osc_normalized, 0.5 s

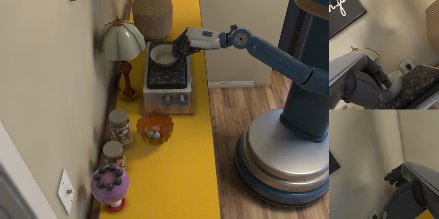R 525 -527 1386, 65 -39 -66, -51 -86 0, 136, tips 21 -15 175, 30 148 177, 6 149 178, -18 150 173, -40 147 146. L 545 -396 1041, 37 -50 -78, -46 63 -62, 0, tips 21 -57 176, 34 -77 178, 5 -74 177, -15 -61 79, -31 -59 72. Camera 1401 446 1972, -45 -51 -73, -72 69 -4

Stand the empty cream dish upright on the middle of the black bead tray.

[-0.002, 0.002, 0.001, 0.000, 0.000, 0.000, -1.00, 0.000, 0.000, 0.000, 0.000, 0.000, 0.000, 0.000, 0.000, 0.000, 0.000, 0.000, 0.000, 0.000, 0.000, 0.000, -0.004, 0.000, -0.004, 0.000, 0.000, 0.000, 0.99, -0.005, 0.000, -0.006, 0.001, 0.005, -0.006, 0.000, 0.000, 0.000, 0.000, 0.000, 0.000, 0.000, 0.000, 0.000]
